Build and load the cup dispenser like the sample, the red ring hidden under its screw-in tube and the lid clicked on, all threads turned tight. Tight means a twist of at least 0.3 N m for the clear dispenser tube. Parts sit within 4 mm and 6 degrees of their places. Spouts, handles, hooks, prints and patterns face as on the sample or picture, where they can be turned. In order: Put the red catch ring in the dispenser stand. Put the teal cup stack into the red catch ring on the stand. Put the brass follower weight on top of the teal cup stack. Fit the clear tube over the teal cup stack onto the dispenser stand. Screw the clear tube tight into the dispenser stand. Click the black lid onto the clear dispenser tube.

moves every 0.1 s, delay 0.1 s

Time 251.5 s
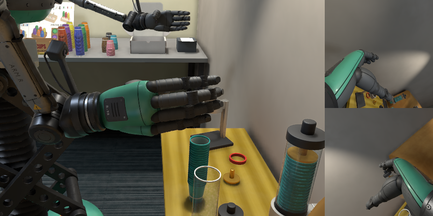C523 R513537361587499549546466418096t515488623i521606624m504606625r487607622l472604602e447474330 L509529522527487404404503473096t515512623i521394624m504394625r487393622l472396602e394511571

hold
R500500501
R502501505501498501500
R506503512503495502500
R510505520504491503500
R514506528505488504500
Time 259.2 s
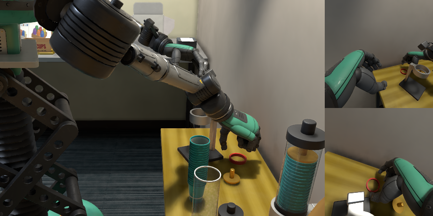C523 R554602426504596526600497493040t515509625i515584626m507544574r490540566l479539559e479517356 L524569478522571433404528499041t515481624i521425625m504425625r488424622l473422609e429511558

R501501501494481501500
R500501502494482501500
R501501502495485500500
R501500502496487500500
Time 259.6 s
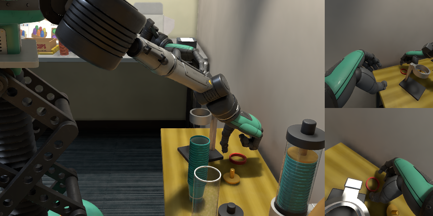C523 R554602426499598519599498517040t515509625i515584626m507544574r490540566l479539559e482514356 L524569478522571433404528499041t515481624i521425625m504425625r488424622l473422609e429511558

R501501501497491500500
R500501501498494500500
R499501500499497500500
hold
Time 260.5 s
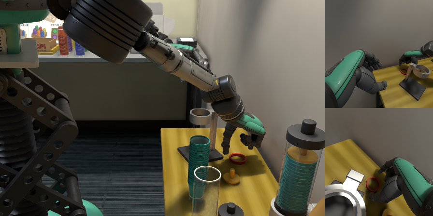C523 R554603426496599513594499534040t515509625i515584626m507544574r490540566l479539559e483513357 L524569478522571433404528499041t515481624i521425625m504425625r488424622l473422609e429511558

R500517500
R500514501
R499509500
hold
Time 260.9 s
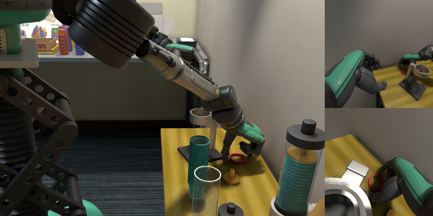C523 R554609426495599513594500535040t515509625i515584626m507544574r490540566l479539559e484515360 L524569478522571433404528499041t515481624i521425625m504425625r488424622l473422609e429511558

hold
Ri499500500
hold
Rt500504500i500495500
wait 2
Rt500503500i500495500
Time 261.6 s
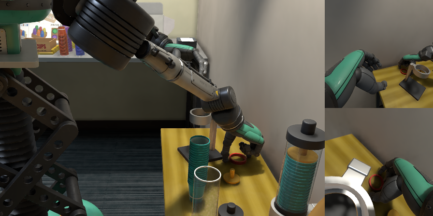C523 R554609426495599513594500535037t516511625i515581626m507544574r490540566l479539559e484516360 L524569478522571433404528499041t515481624i521425625m504425625r488424622l473422609e429511558

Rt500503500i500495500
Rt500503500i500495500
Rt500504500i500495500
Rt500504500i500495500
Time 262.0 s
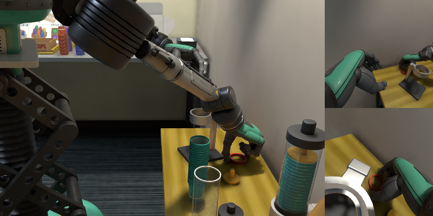C523 R554609426495599513594500535032t515513625i515577626m507544574r490540566l479539559e484516360 L524569478522571433404528499041t515481624i521425625m504425625r488424622l473422609e429511558

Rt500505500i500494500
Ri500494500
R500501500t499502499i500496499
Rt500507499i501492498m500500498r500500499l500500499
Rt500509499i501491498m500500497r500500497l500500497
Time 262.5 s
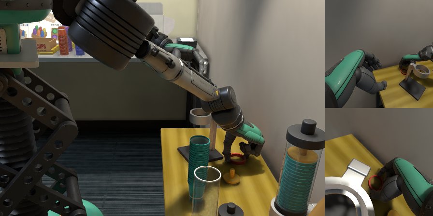C523 R554609426495599513594500535028t515516624i515573626m507544574r490540566l479539559e484516360 L524569478522571433404528499041t515481624i521425625m504425625r488424622l473422609e429511558

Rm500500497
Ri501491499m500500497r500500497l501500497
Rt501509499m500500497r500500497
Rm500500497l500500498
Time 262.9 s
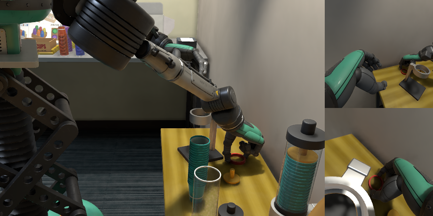C523 R554609426495599513594500535027t515516625i515572625m507544570r490540562l479540556e484516360 L524569478522571433404528499041t515481624i521425625m504425625r488424622l473422609e429511558

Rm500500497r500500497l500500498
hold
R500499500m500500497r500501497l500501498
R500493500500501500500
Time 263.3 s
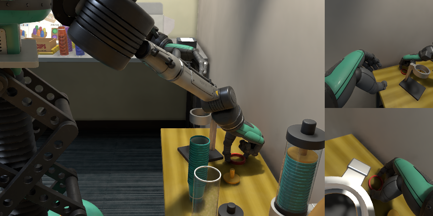C523 R554609426495599513594500535027t515516625i515572626m507544566r490540559l479540553e484516360 L524569478522571433404528499041t515481624i521425625m504425625r488424622l473422609e429511558

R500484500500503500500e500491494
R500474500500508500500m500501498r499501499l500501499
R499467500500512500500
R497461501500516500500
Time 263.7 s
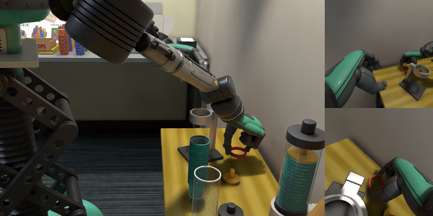C523 R554604426496599513595500530027t515516625i515572626m507544564r490541557l478541552e484513358 L524569478522571433404528499041t515481624i521425625m504425625r488424622l473422609e429511558

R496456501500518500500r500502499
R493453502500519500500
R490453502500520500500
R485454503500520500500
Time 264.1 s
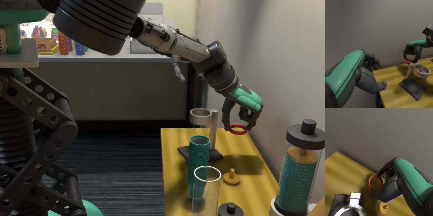C523 R552585427500599514600500503027t515516625i515572626m507545563r490543556l478541551e482509353 L524569478522571433404528499041t515481624i521425625m504425625r488424622l473422609e429511558

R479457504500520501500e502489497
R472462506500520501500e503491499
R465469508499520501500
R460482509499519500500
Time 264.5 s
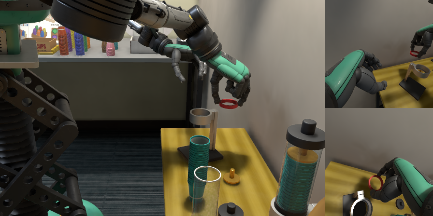C523 R543568428504599514597500475027t515516625i515572626m507545563r490543556l478541551e481504351 L524569478522571433404528499041t515481624i521425625m504425625r488424622l473422609e429511558

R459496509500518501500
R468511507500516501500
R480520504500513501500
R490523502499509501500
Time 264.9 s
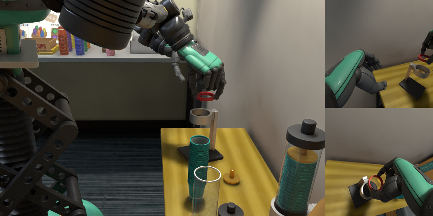C523 R530567431507599513588500453027t515516625i515572626m507545563r490543556l478541551e483507354 L524569478522571433404528499041t515481624i521425625m504425625r488424622l473422609e429511558

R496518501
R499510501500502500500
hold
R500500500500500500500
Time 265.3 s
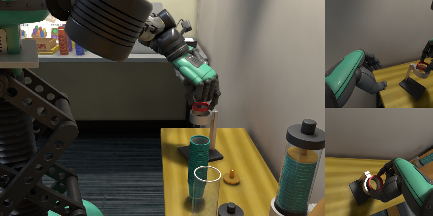C523 R528574432508599512585500447027t515516625i515572626m507545563r490543556l478541551e484512357 L524569478522571433404528499041t515481624i521425625m504425625r488424622l473422609e429511558

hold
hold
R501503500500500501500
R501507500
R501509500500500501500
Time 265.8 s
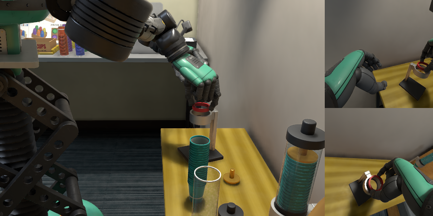C523 R528574432507599512585500447027t515516625i515572626m507545563r490543556l478541551e484512357 L524569478522571433404528499041t515481624i521425625m504425625r488424622l473422609e429511558

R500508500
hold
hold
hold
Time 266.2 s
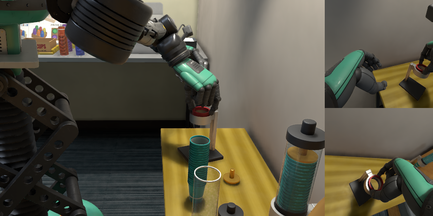C523 R528577432506599512585501447027t515516625i515572626m507545563r490543556l478541551e484513358 L524569478522571433404528499041t515481624i521425625m504425625r488424622l473422609e429511558

Rt500505499i500496499
R500499500t500499500i500499500
Ri500501500
R500498500t500499500i500502500
R500498500t500498500i500502500
R500497500t500497500i500503500
R501492500t500493500i500510500m500499504r500499504l500499502
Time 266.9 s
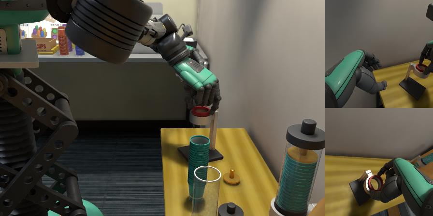C523 R528577432506599512585501447030t515514624i515574626m507545563r490543556l478541551e484513358 L524569478522571433404528499041t515481624i521425625m504425625r488424622l473422609e429511558

R502485500501500500500t500496500i500509500m500499506l501497503e502491497
R506476497503501498500t500499500m500500506r500497504l501498505
R510472492504503497500i500501500m500500506r500499505
R512473478505503496500m500499505r500499505l500500503
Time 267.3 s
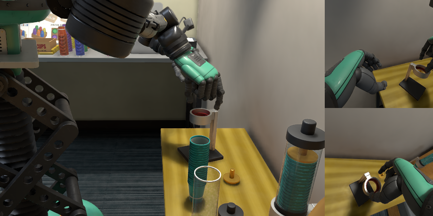C523 R530571431507599514585501447040t515509624i515584626m507544568r490541560l479539555e484510356 L524569478522571433404528499041t515481624i521425625m504425625r488424622l473422609e429511558

R511477464507504495500r500500504
R505485451507504494500m499500502l500500502
R497492447508504494500
R490499446508504494500m500500501r500500501l500500502
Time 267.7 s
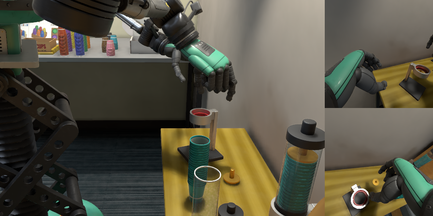C523 R534562419515597521582500442038t515510625i515584626m506543573r490540565l478539558e476500345 L524569478522571433404528499041t515481624i521425625m504425625r488424622l473422609e429511558

R486502447507505494500
R482506450507504494500
R480507455507504494500
R479509464506503496500
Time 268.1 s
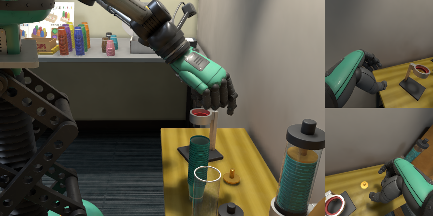C523 R530562400523593529579500438038t515510625i515583626m506543574r490540566l478539560e458483332 L524569477522571433404528499041t515481624i521425625m504425625r488424622l473422609e429511558

R481510473504503497500
R486510483503502498500e486492497
R491509491
R496505496
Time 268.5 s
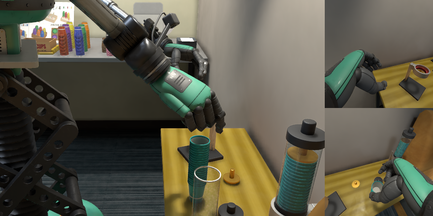C523 R523565387530589535576500435038t515510625i515583626m506543574r490540566l478539560e449474330 L524569478522571433404528499041t515481624i521425625m504425625r488424622l473422609e429511558

hold
hold
hold
R500505500
R500511500
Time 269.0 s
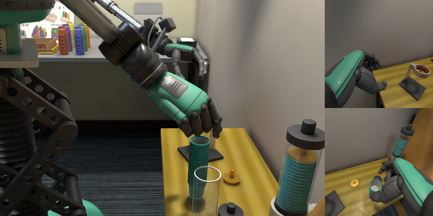C523 R521567385531588535576500435038t515510625i515583626m506543574r490540566l478539560e448474330 L524569478522571433404528499041t515481624i521425625m504425625r488424622l473422609e429511558

R500516500
R501517500
R500515500
R500511501
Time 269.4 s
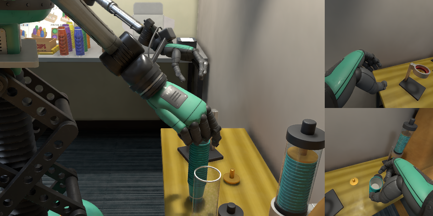C523 R521573385530588535576500435038t515510625i515583626m506543574r490540566l478539560e451477330 L524569478522571433404528499041t515481624i521425625m504425625r488424622l473422609e429511558

hold
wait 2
Rt500502500i500498500
Rt500504500i500496500
Rt500504500i500496500
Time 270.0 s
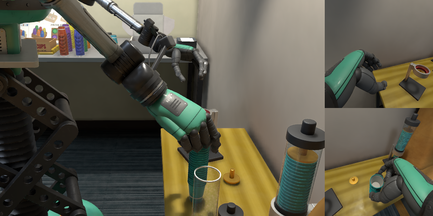C523 R521576386530588535576500435038t515510625i515583626m506543574r490540566l478539560e453479331 L524569478522571433404528499041t515481624i521425625m504425625r488424622l473422609e429511558

Rt500504500i500495500
Rt500504500i500495500
Ri500494500
Rt500504500i500494500
Rt500504500i500494500
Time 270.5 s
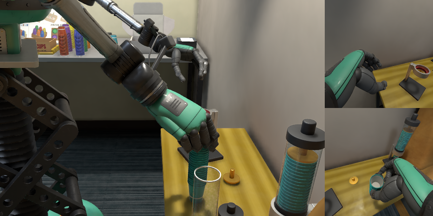C523 R521576386530588535576500435028t515516625i515575626m506543574r490540566l478539560e453479331 L524569478522571433404528499041t515481624i521425625m504425625r488424622l473422609e429511558

Rt500504500i500494500
Rt500501500i500497500
Rt500506499i501493498m500500499r500500499l501500499
Rt500511498i501489497m500500497r500500497l501500497
Rt501514497i502487496
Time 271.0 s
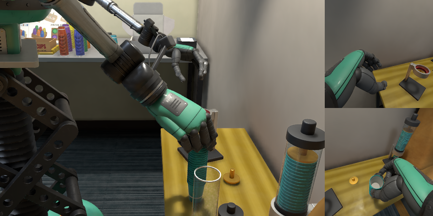C523 R521576386530588535576500435024t515518625i515571626m506543574r490540566l478539560e453479331 L524569478522571433404528499041t515481624i521425625m504425625r488424622l473422609e429511558

Ri501488497m500500497r500500497l501500497
R500500500t501514497i502487497m500500497r500500497l501501497
Rm500500497r500500497
Rm500500497r500500497l500500498
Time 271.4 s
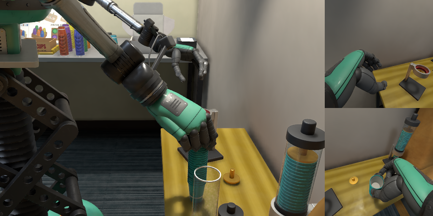C523 R521576386530588535576500435022t515520624i515570625m507543570r490540562l479539556e453479331 L524569478522571433404528499041t515481624i521425625m504425625r488424622l473422609e429511558

Rm500500497r500500497l500500498
R500495500
R501488501t501513498m500500497r500501498l500501498
R505478504500499499500
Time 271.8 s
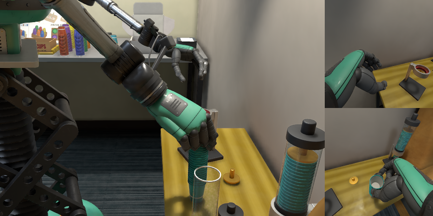C523 R521575386530588535576500435022t515520624i516570625m507543566r490540559l479540553e453479331 L524569478522571433404528499041t515481624i521425625m504425625r488424622l473422609e429511558

R510470509500498499500
R514463517500497500500i501487497m500501498r499501499l500501499
R517458526500497500500
R518455532500497500500
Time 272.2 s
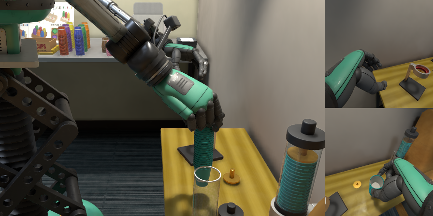C523 R525564389530588536577500436022t515520624i515570625m507544564r490541557l479541552e450476330 L524569478522571433404528499041t515481624i521425625m504425625r488424622l473422609e429511558

R517456537500497500500m500501500r500501499
R514457540500496500500
R512458542500496500500
R509459543500496500500
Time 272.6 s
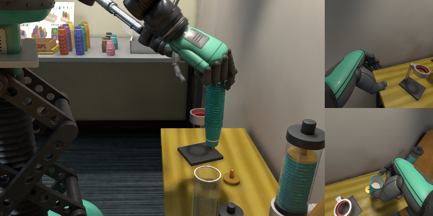C523 R531547403528588537580500440023t515520624i515570625m507545563r490542556l478541551e455479331 L524569478522571433404528499041t515481624i521425625m504425625r488424622l473422609e429511558

R506462545500497500500
R499469546500497500500
R491481547500497500500
R487499537500497500500
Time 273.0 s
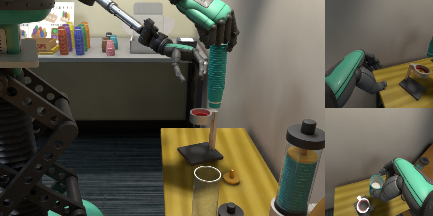C523 R533532421526589538583500443023t515520624i515570625m507545563r490542556l478541551e468489338 L524569477522571433404528499041t515481624i521425625m504425625r488424622l473422609e429511558

R487518521501497500500
R490527506
R494524500
R498515499500499500500
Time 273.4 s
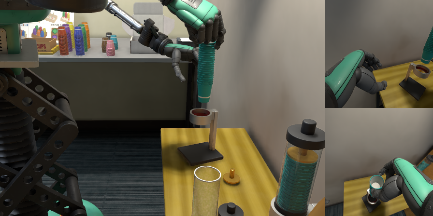C523 R529536432525589539585500447023t515520624i515570625m507545563r490542556l478541551e475496343 L524569478522571433404528499041t515481624i521425625m504425625r488424622l473422609e429511558

hold
hold
hold
R499500500
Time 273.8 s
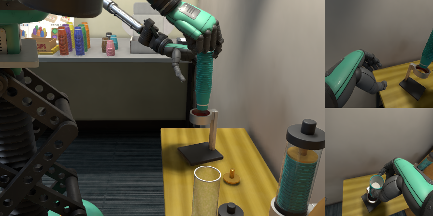C523 R528540431524589540585500447023t515520624i515570625m507545563r490542556l478541551e474497343 L524569478522571433404528499041t515481624i521425625m504425625r488424622l473422609e429511558

R499501500
R499508500
R500516500501500501500
R500526500
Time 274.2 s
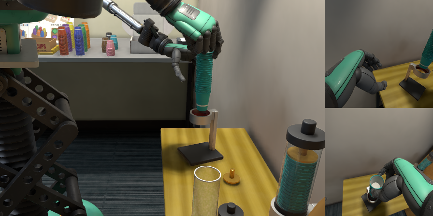C523 R528541431524589540585500447023t515520624i515570625m507545563r490542556l478541551e474497343 L524569478522571433404528499041t515481624i521425625m504425625r488424622l473422609e429511558

R500531500
R499529500
R500522500
R500517500e502502502
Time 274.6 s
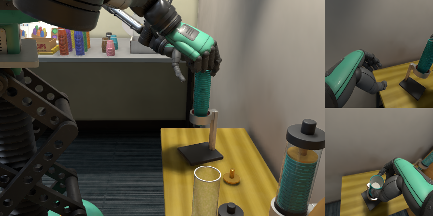C523 R528552431524588540585501447023t515520624i515570625m507545563r490542556l478541551e474500343 L524569478522571433404528499041t515481624i521425625m504425625r488424622l473422609e429511558

R499513500
R500507500
hold
hold
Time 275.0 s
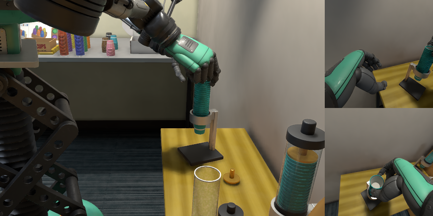C523 R528558431524588540585501447023t516520624i515570625m507545563r490542556l478541551e474501344 L524569478522571433404528499041t515481624i521425625m504425625r488424622l473422609e429511558

R500500500t500510498i501490498r500501500
Rt500503500i500497500
R500499500t500499500i500501500r500499500
Rt500499500i500501500r500499500
R500498500t500498500i500502500
R500497500t500498500i500502500
R500491499t500495500i500507500m500499502r500500501l500499501
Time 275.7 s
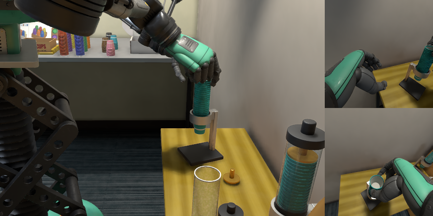C523 R528558431524588540585501447026t516517624i515572625m507545563r490542556l478541551e475501344 L524569478522571433404528499041t515481624i521425625m504425625r488424622l473422609e429511558

R502484496t500494500i501509500m500499505r500498503l501498503
R507478488501501499500t500496500m500498507r500499506l500498505
R512477478502502499500i500503500m500499507r500499504
R518483466503502498500m500500506r500500503l500500502
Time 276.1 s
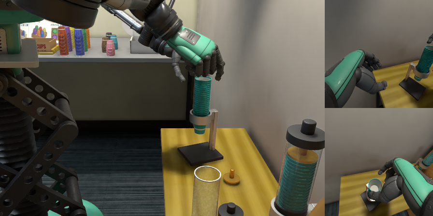C523 R529553430524588540585501447034t515512624i515580625m507544567r490540559l479540553e473498342 L524569478522571433404528499041t515481624i521425625m504425625r488424622l473422609e429511558

R523493457503502498500r500500502l501500502
R525510455503502497500r500500502
R523526459503503497500r500500502
R517541468503503497500r500500502l500500502
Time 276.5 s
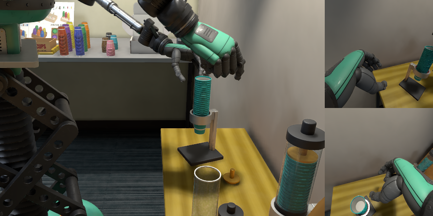C523 R538549414528586543583501445036t515512624i515581625m507544574r490540563l479539557e464488335 L524569478522571433404528499041t515481624i521425625m504425625r488424622l473422609e429511558

R512550477503503498500r500500502
R507556486503502497500
R504557492503503497500l500500501
R501557496503503497500
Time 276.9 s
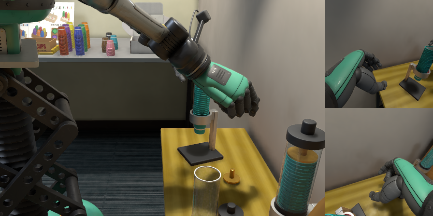C523 R544568404532583546581500442036t516512624i515581625m507544574r490540566l479539559e464490335 L524569478522571433404528499041t515481624i521425625m504425625r488424622l473422609e429511558

R501554498503503497500
R500547499502502498500
R499538500502502498500
R499527500
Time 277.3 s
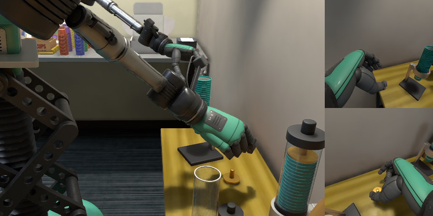C523 R545589403537580548579500439036t516512624i515581625m507544574r490540566l478539560e468502339 L524569478522571433404528499041t515481624i521425625m504425625r488424622l473422609e429511558

R499519500e505509506
R500509500
hold
hold
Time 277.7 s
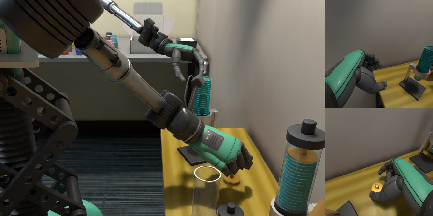C523 R544598403538579548579500438036t516512624i515581625m507544574r490540566l478539560e470507342 L524569477522571433404528499041t515481624i521425625m504425625r488424622l473422609e429511558

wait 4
R500499500
hold
hold
hold
R500504500t499505500i500495500
R500510500
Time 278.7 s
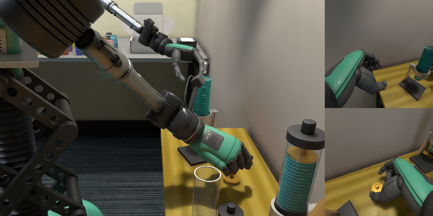C523 R544598403538579548579500438036t516512624i515581625m507544574r490540566l478539560e470507342 L524569478522571433404528499041t515481624i521425625m504425625r488424622l473422609e429511558

R500515500t500505500i500495500
R501516500t500504500i500495500
R500514500t500504500i500495500
R500511500t500504500i500495500
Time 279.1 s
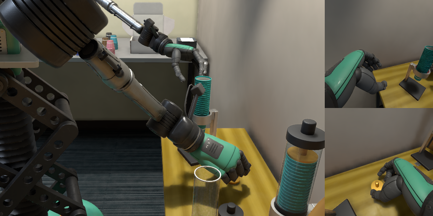C523 R545603403538579548579500438027t515517624i515575625m507544574r490540566l478539560e470510344 L524569478522571433404528499041t515481624i521425625m504425625r488424622l473422609e429511558

Rt500504500i500495500
Rt500504500i500495500
Rt500504500i500494500
Rt500505500i500494500
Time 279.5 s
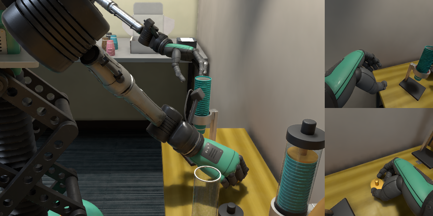C523 R545606403538579548579500438019t515522625i515569626m507544574r490540566l478539560e471512345 L524569478522571433404528499041t515481624i521425625m504425625r488424622l473422609e429511558

Rt500505500i500494500
Rt500505500i501494500
Rt500505500i501494500
Rt500505500i501494500
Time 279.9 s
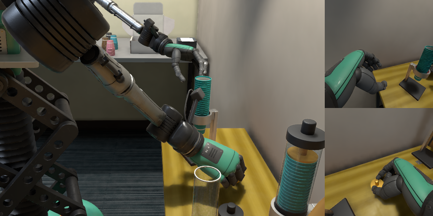C523 R545606403538579548579500438009t515528625i516560626m507544574r490540566l478539560e471512345 L524569478522571433404528499041t515481624i521425625m504425625r488424622l473422609e429511558

Rt500505500i501494500
Rt500505500i501494500
Rt500503500i500496500
Rt500508497i501491496r500500499l501500499
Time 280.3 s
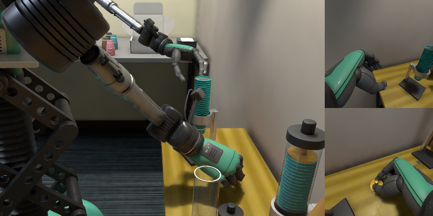C523 R545605403538579548579500438002t515533625i516556627m507544574r490540566l478539560e471512345 L524569478522571433404528499041t515481624i521425625m504425625r488424622l473422609e429511558

Rt501516494i502483492m500500497r500500497l501500497
Rt502522491i504479489
Ri504480491m500500497r500500497l501500497
R500496500t502518494i503482493m500500497r500500497l501500497
